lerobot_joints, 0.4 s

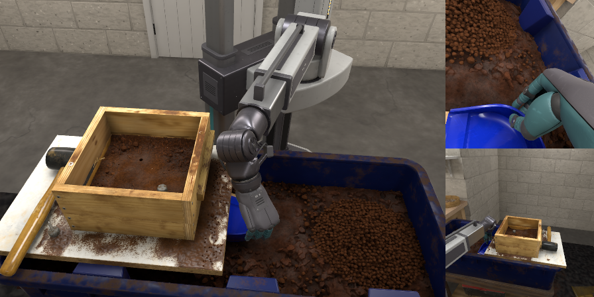R joints 62 91 110 23 -77 -60, 394 -507 43, -17 2 -99, 98 -8 -17, 5, tips 15 36 122, 21 58 122, 4 55 123, -12 51 120, -28 57 108. Torso joints 494. Camera 745 -896 781, -57 46 -68, 63 78 -1
{"j1.pos": 62.5, "j2.pos": 90.9, "j3.pos": 110.3, "j4.pos": 23.3, "j5.pos": -77.1, "j6.pos": -59.9, "grip.pos": 6, "thumb_x.pos": 14.8, "thumb_y.pos": 36.2, "thumb_z.pos": 121.8, "index_x.pos": 21.1, "index_y.pos": 58.4, "index_z.pos": 122.0, "middle_x.pos": 4.0, "middle_y.pos": 54.8, "middle_z.pos": 122.9, "ring_x.pos": -12.4, "ring_y.pos": 51.5, "ring_z.pos": 119.9, "little_x.pos": -27.8, "little_y.pos": 56.9, "little_z.pos": 107.5, "t1.pos": 494.0}

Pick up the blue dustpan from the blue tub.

{"j1.pos": 59.6, "j2.pos": 90.9, "j3.pos": 107.4, "j4.pos": 21.9, "j5.pos": -74.9, "j6.pos": -54.5, "grip.pos": 0, "thumb_x.pos": 15.2, "thumb_y.pos": 39.9, "thumb_z.pos": 120.7, "index_x.pos": 21.1, "index_y.pos": 53.1, "index_z.pos": 120.7, "middle_x.pos": 4.0, "middle_y.pos": 53.4, "middle_z.pos": 122.3, "ring_x.pos": -12.4, "ring_y.pos": 50.4, "ring_z.pos": 119.4, "little_x.pos": -27.7, "little_y.pos": 59.1, "little_z.pos": 107.9, "t1.pos": 494.0}
